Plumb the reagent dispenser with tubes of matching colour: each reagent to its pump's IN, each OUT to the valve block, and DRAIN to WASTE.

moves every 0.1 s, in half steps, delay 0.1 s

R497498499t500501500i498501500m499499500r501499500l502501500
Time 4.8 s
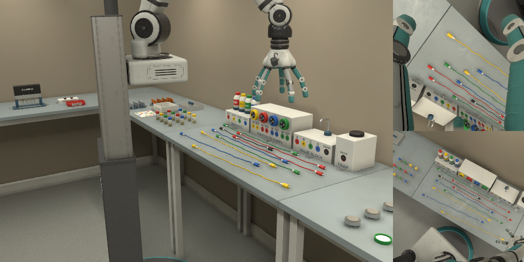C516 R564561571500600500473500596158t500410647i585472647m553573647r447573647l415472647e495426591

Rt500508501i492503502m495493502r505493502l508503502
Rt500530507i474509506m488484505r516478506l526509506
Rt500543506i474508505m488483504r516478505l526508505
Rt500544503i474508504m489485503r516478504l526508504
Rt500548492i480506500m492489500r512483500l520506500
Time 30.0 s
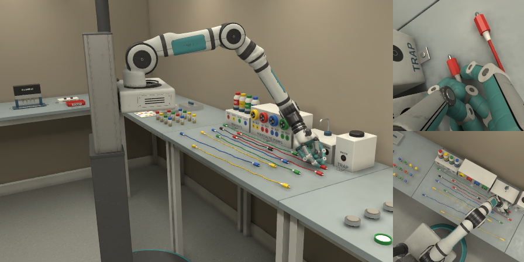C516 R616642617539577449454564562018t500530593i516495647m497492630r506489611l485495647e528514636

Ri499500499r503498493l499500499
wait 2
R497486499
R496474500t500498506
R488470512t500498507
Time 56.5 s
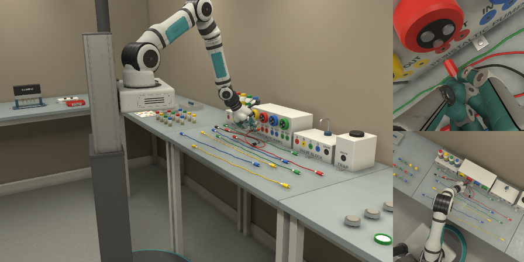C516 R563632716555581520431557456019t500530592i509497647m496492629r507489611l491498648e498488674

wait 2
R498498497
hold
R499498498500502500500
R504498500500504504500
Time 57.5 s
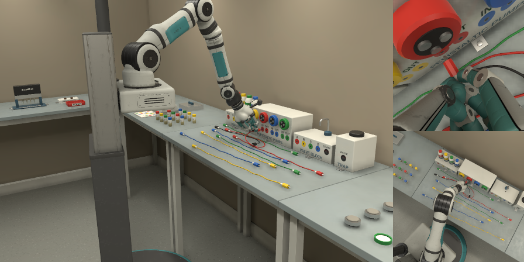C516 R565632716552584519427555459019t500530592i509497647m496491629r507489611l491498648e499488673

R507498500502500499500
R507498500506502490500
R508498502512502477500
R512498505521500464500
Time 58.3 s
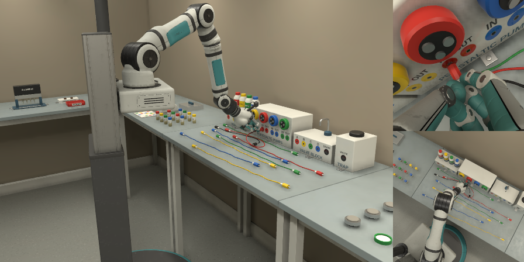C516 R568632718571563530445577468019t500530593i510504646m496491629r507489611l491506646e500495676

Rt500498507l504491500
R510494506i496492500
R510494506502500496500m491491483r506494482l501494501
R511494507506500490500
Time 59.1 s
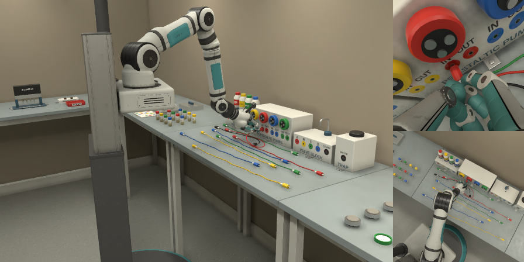C516 R568631718578554533453584473020t500531593i510506645m496490627r507488610l491508645e501500679

hold
R518492510504500495500
hold
hold
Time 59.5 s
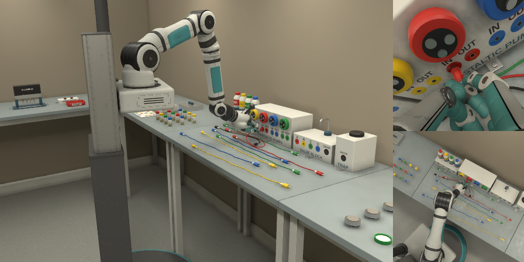C516 R568631718579550534456586475020t500531592i510508644m496490626r507488609l491509644e501501679

R522490513
R526488517
hold
R524488513
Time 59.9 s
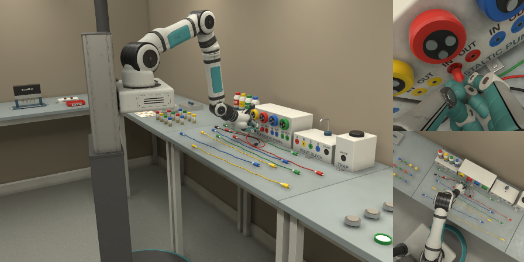C516 R569631719579550534456586475021t500531592i510511643m496490626r507488609l491512643e501501679

hold
hold
R528488516
R532486518
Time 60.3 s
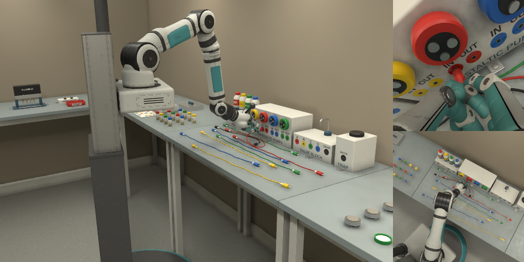C516 R570630719579551534456586475021t500531592i510511644m496490626r507488609l490511644e501501678

hold
R525490515m491492483
hold
hold
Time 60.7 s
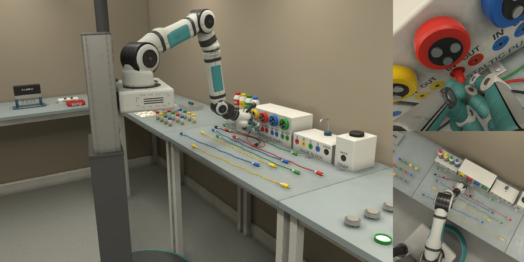C516 R570630719579551534456586475021t500531592i511513643m497490626r507488609l490512643e501500678

R514496508
R505502501502500499500
R494504494494500513500
R488502491486500527500
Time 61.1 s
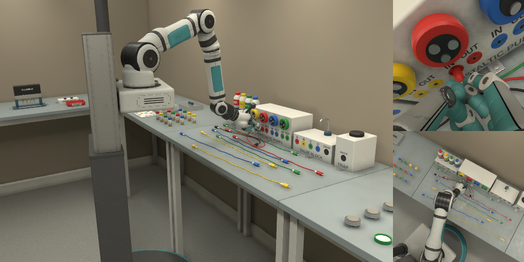C516 R569631719577555533452584473021t500531593i510506645m497490626r507488609l490506645e501499678

R490498492487498522500
Ri493499497l505501497
Ri495502497l504502498
Rl504502498
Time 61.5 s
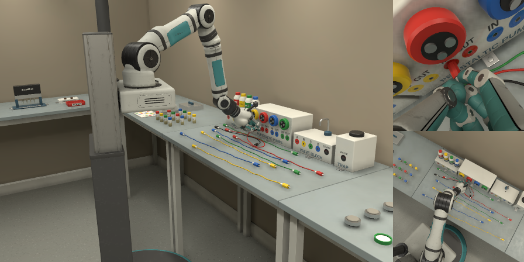C516 R568631718571563530445577468021t500531592i509500646m497490626r507488609l491501646e500495676

Ri507497500l493498500
Ri511496501l489496501
Ri510496501
Ri506497501l494496501
Ri500499500l501497500
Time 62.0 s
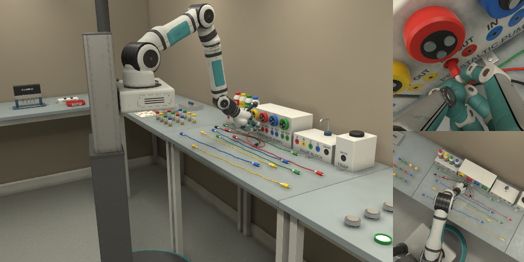C516 R567631718571563530445577468021t500531593i518496647m497490626r507488609l482498647e500495676

Ri497499499
hold
Ri498500500l502499500
Ri499500500
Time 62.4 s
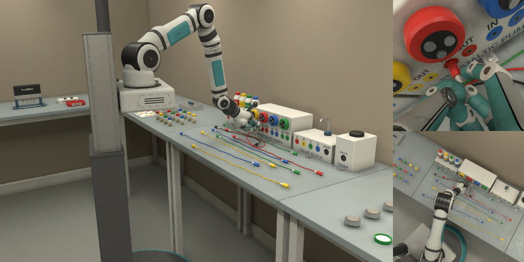C516 R567631718571563530445577468021t500531592i516495647m497490626r507488609l484495647e500495676

hold
hold
R485486490501506502500
R472476484502512503500
R465470484505528504500
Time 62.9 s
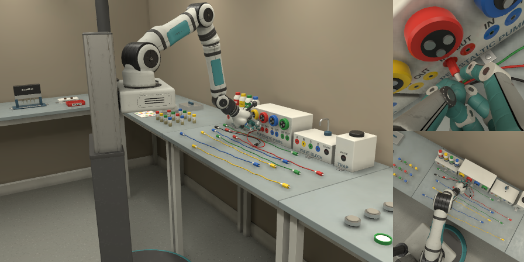C516 R565629716572564528443577471021t500531592i516495647m497489626r507488609l484495647e498492676

R466470485507542508500
R467474484511552510500
R474480480513556511500
R483486475513558511500
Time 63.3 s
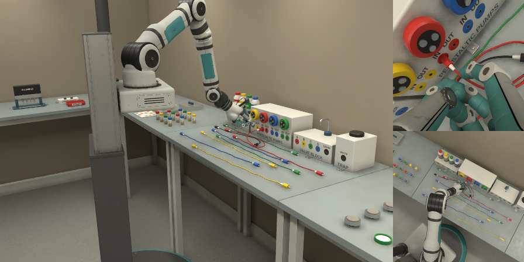C516 R558624712573568504432573503021t500531592i516495647m497490626r507488609l485495647e490487679

R489492474514556512500
R497496472517556513500
R500496469517556513500
R505498469517556513500
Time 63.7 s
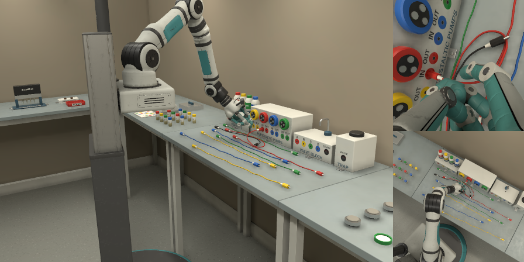C516 R557623706566574486433565536021t500531592i516495647m497489626r507488609l485495647e489485679

R505500469519556512500
R507502468521554511500
R507500468522554513500
R507500468523554514500
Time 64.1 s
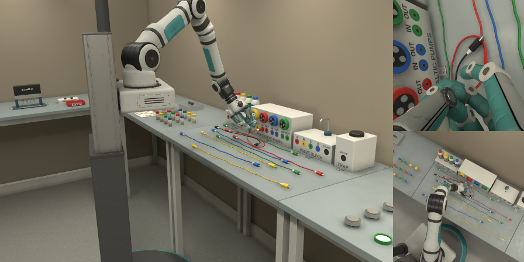C516 R558624700550582474449552569021t500531591i516495647m497489626r507488609l485495647e492485676

R508500470523554514500
R509502472522554513500
R509504476522552513500m490493483
R511506479524552513500
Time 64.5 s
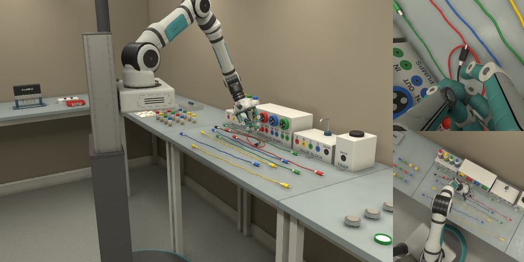C516 R560625694531591473477535591021t500531592i516495647m497489626r507488609l485495647e497485671

R512508481524552513500
R514510485524552513500
R514512489526552512500
R516512493526550512500
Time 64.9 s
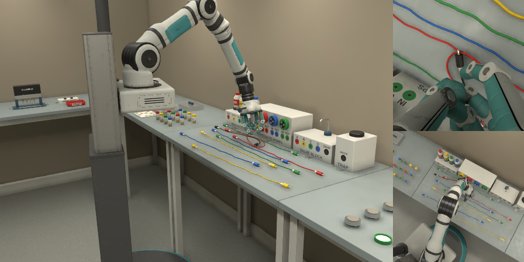C516 R563628692512598483516515598021t500531591i516495647m497489626r507488609l485495647e504486665

R517514497526548512500
R515516498523542512500
R512512500518534508500
R507510500513526506500
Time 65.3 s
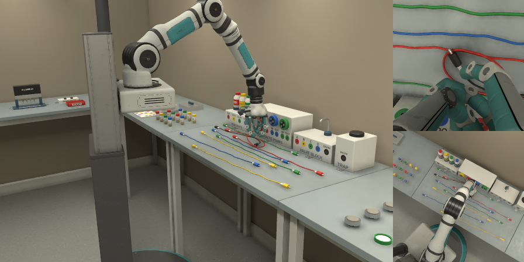C516 R566632692501600496543503590021t500531592i516495647m497489626r507488609l485495647e509490661

R505504501509518504500
R503502498505508501500
R501498497503502501500
R498498497
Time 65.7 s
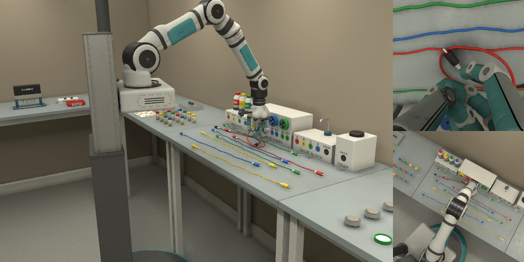C516 R566633693500600500548500588021t500531591i516495647m497489626r507488609l485495647e511491660

hold
Ri504499500l496499500
hold
hold
hold
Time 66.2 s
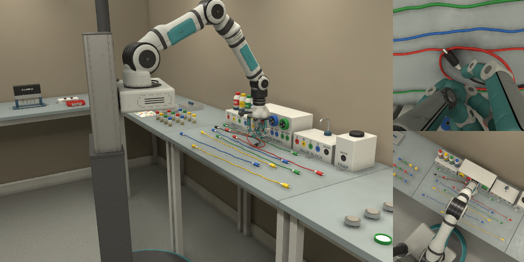C516 R566633693500600500548500588021t500531592i519494646m497489626r507488609l481494647e511491660

hold
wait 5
R497510495500502500500t500497507m493497492r503497492
R495522491500504500500t500497508
R494530490500504500500m493497492
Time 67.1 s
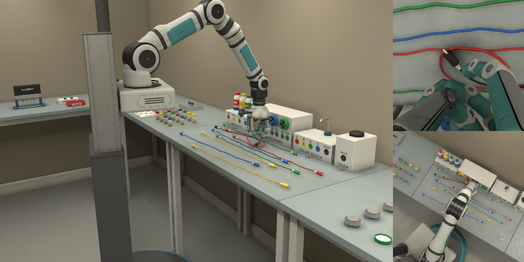C516 R566634692500600499549501587021t500531591i520494647m497490626r507488609l481494647e511492660

R497530490502504499500t500497509m493496493
R496526493
R497518495r503498492
R499508498
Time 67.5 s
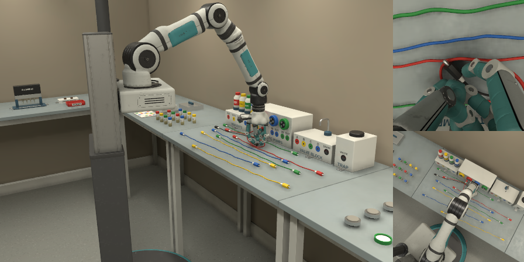C516 R565641691500600500551500586020t500531592i520494647m497490628r507488610l481494647e513496660

Rt500497507m494496492
Rt500497507r504497492
hold
Ri496501500l504501500
hold
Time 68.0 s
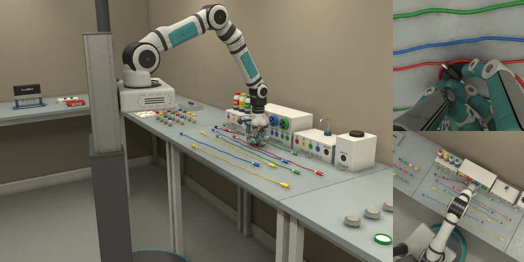C516 R565641691500600500551500586020t500530592i519494647m497490628r507488610l481494647e513496660

Rt500498508i496501500l504501500
Rt500498508i496501500l504501500
Ri496501500l504501500
Ri496501500l504501500
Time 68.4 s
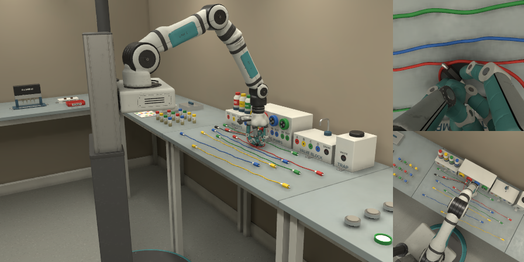C516 R565641691500600500551500586021t500531593i514496647m497490628r507488610l486495647e513496660

Ri496501500l504501500
Rt500497507i496501500l504501500
Rt500497507i496501500
Rl504501499
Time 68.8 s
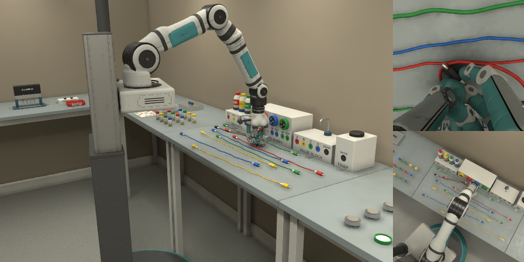C516 R565641691500600500551500586020t500531592i514496649m497490628r507488610l487496649e513496660

Ri495500499l505501499
Ri495500499
Rt500498508i494499499
R499500498
R499492498500494500500
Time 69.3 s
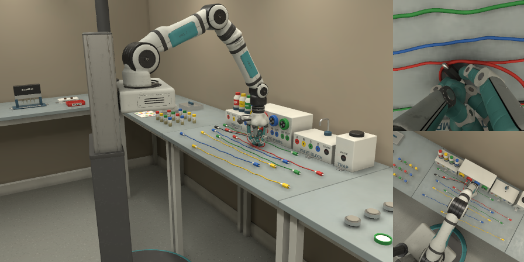C516 R565641691500600500551500586021t500531593i513496650m497490628r507488610l487496650e513496660

R499482498500488500500
R501468495501478497500i494500498
R505460485501470497500t500497507
R520472463500466500500t500497506
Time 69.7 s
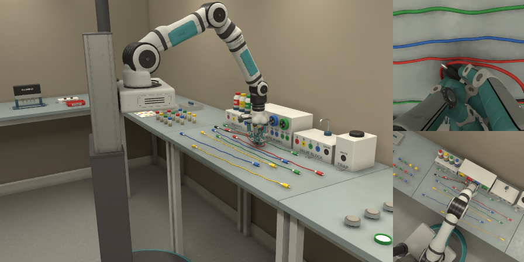C516 R566635690501600500537500593020t500531592i513495650m497490628r507488610l487496650e511492659

R535486442499464503500
R543498428499464503500t500497507i494501498
R544500425500464500500
R544500425500464500500
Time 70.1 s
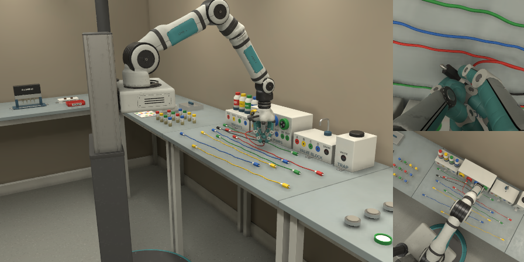C516 R573634678499600500515500599020t500530592i513495651m497490628r507488610l487496650e516492651

R545498427500464500500
R547498426500462500500
R544500425499462498500
R544500425499464498500
